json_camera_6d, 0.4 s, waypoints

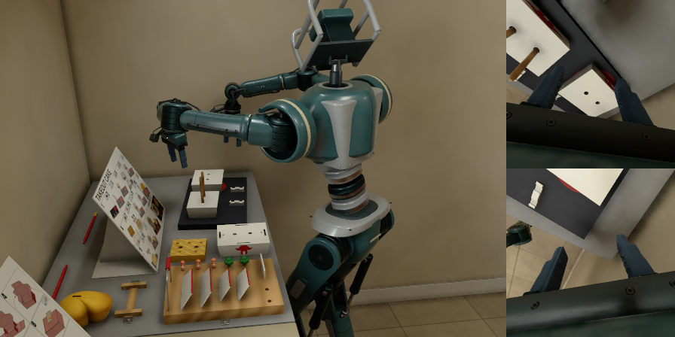R -85 -110 1968, -2 94 33, -72 -24 65, 66. L -276 -27 1786, 12 87 47, -61 -30 73, 68. Base. Camera 836, -2 -92 -38
{"right": {"position": [-0.085, -0.110, 1.968], "rotation": [-0.697, 0.229, -0.680, -0.717, -0.244, 0.653], "gripper": 0.066}, "left": {"position": [-0.276, -0.027, 1.786], "rotation": [-0.779, 0.379, -0.500, -0.615, -0.303, 0.728], "gripper": 0.068}, "base": [0.000, 0.000, 0.000]}

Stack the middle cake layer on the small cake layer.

{"right": {"position": [-0.130, -0.013, 1.990], "rotation": [-0.683, 0.022, -0.730, -0.710, -0.254, 0.657], "gripper": 0.066}, "left": {"position": [-0.246, 0.053, 1.860], "rotation": [-0.569, 0.761, -0.311, -0.706, -0.258, 0.659], "gripper": 0.068}, "base": [0.000, 0.000, 0.000]}
